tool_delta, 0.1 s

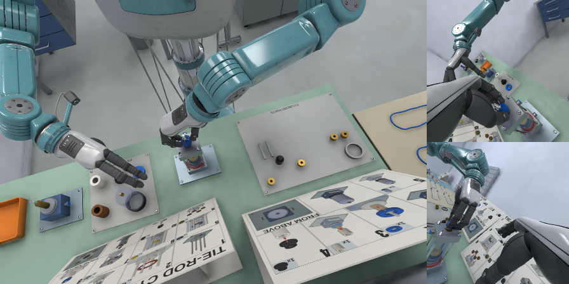R -236 465 169, 46 88 -11, 71 -44 -55, 96, tips 15 -12 123, 21 106 124, 4 106 125. L -118 493 250, 0 100 0, 98 0 20, 18, tips 16 -30 125, 24 -63 125, 7 -63 126. Base. Camera 669, -9 90 43, 99 10 0

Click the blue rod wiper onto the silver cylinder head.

R500500500t500500500i500500500m500500500 L500500502500500500485t501487497i499505498m500507497 B500500500
